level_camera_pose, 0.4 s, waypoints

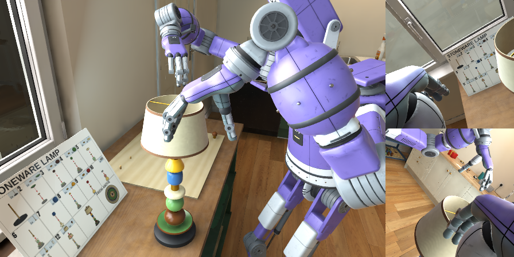R -32 246 840, 4 99 -16, 21 -17 -96, 39, tips 15 20 124, 24 74 125, 6 74 125, -10 40 65. L 23 240 476, 0 100 0, 100 0 -9, 96, tips 15 12 123, 21 -106 124, 4 -106 125, -13 -107 122. Base. Camera 722, 1 44 90, 100 -3 0
R492561460504599484521483404039t500500500i500500500m500500500r500500500 L506560369500600500600500491096t500500500i500500500m500500500r500500500 B500500500

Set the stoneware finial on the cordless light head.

R502584489504599488517487402040m500500499
